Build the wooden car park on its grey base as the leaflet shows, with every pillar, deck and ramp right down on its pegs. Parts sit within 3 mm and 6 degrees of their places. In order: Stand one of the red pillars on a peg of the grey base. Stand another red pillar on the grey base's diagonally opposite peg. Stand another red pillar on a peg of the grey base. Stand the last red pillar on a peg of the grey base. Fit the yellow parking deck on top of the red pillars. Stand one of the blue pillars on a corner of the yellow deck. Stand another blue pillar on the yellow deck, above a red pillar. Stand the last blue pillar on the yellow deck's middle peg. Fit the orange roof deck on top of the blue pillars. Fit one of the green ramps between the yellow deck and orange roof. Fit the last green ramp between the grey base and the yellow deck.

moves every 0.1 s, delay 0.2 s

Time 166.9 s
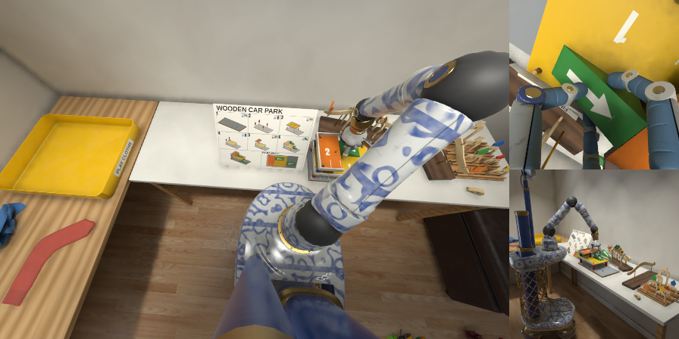C566 R605668352524597498403524506036t500483641i528509645m470509645e574544304

Rm526494490
hold
Ri475494490
hold
hold
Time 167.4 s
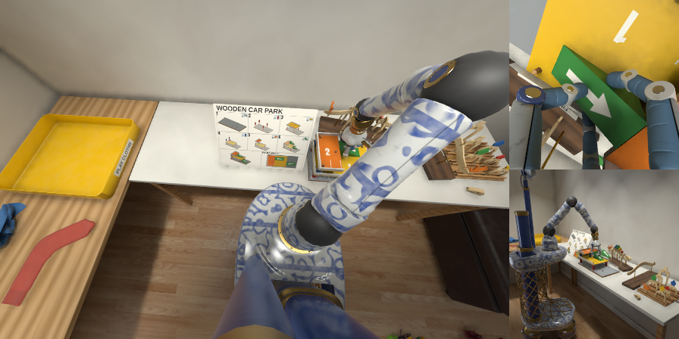C566 R605668352524597498403524506037t500483641i529508645m469508645e574544304

Ri479495492m522494492
Rt500501499i491498497m510498497
Rt500499500i500500501m500500501
Ri501501500m499501500
Rt500498501i501501500m499501500
Rt500497501i501502500m499502500
Rt500494501i503503500m497503500
Rt500483504i508510501m492509501
Rt500482504i507510501m494511501
Rt500485503i504508501m497508501
Rt500492501m501504500
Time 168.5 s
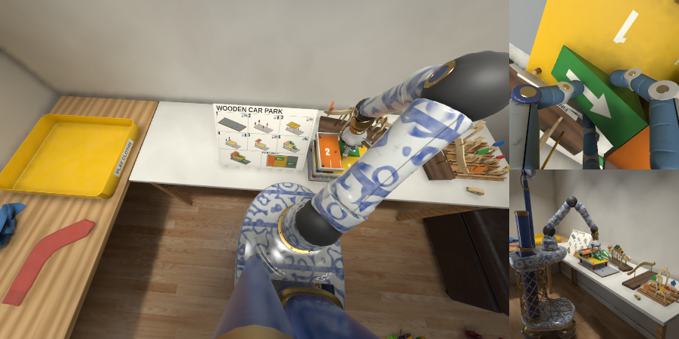C566 R605668351524597498403524506049t500475643i533512645m465512646e574544304

Rt500496501i499502500
Rt500497501m501501500
hold
hold
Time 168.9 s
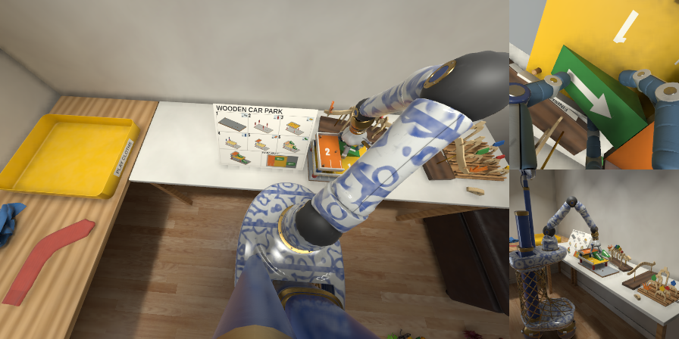C566 R605668351524597498403524506068t500459647i536521646m463521646e574544304

R500491500t500495500i504502500m497502500
R500480500
R499468501m497502500
R497462504
R490460516
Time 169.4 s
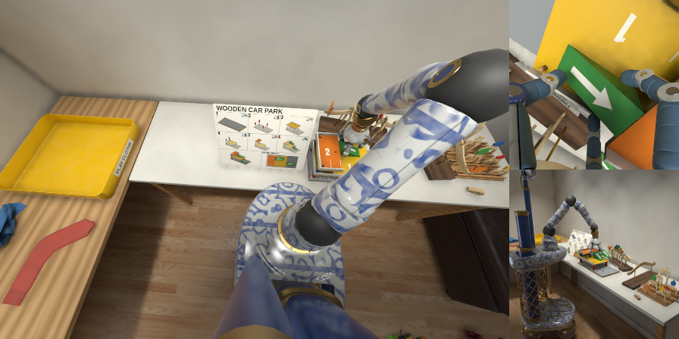C566 R604662352524597498403524506074t500454647i539522646m461522647e573542302

R482464529
R475475539500499501500
R471484544
R469491546500499501500
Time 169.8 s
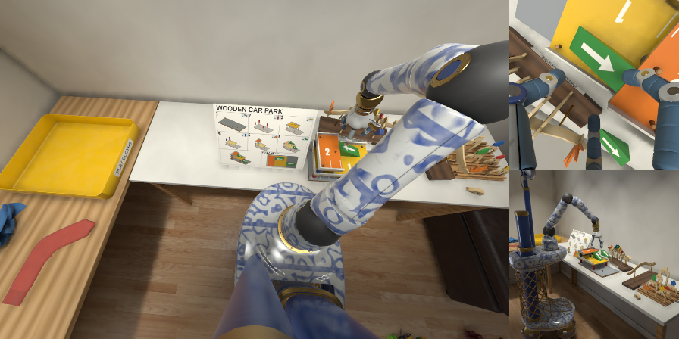C566 R599647360524597498403524506076t500454647i540523646m460523647e568538297

R468494547
R469496547500500501500
R469496547500499501500
R469497546
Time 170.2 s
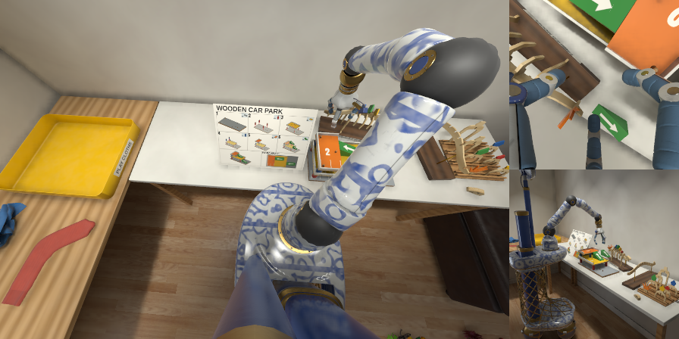C566 R586643379522597498403523504076t500454647i540523646m460523647e566542308

R469497546501499501500
R469499546
R470502546
R471513544501499501500
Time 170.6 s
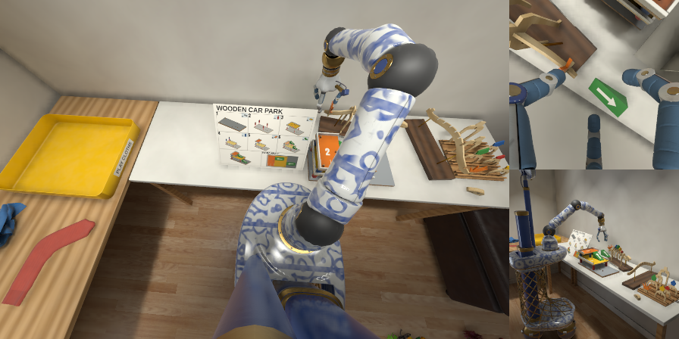C566 R574641399521598498402521504076t500454647i540523646m460523647e562552321

R474525539
R482536528
R489542518
R495540509
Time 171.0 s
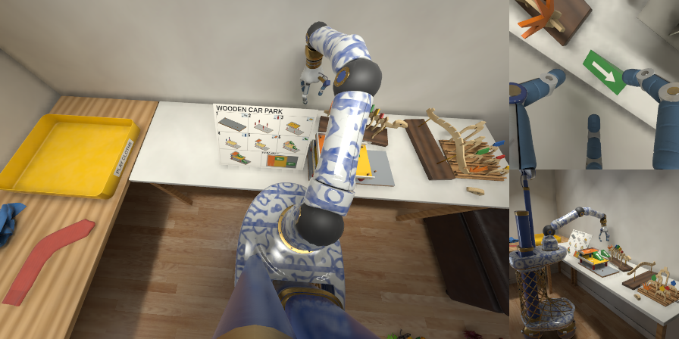C566 R562648416520598498402520503076t500454647i540523646m460523647e554568336

R498534504501500501500
R499526501
R501519500
R500510499
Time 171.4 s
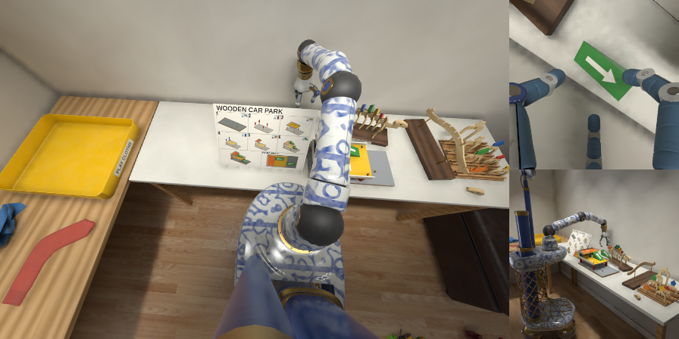C566 R560664419519598499402519503076t500454647i540523646m460523647e552580342

hold
hold
R501500500
R501501500
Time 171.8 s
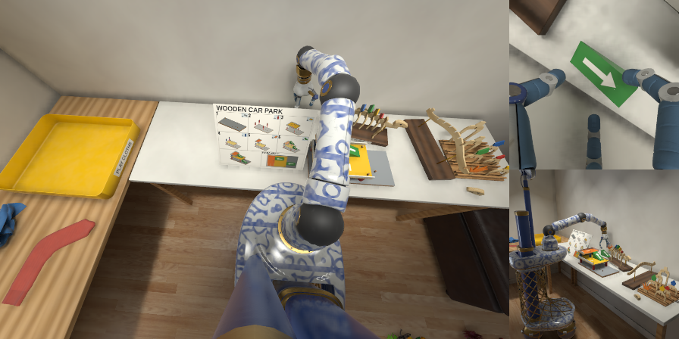C566 R560668419519598499402519503076t500454647i540523646m460523647e552582343

R501505499
R501511498
R502517498
R502521498
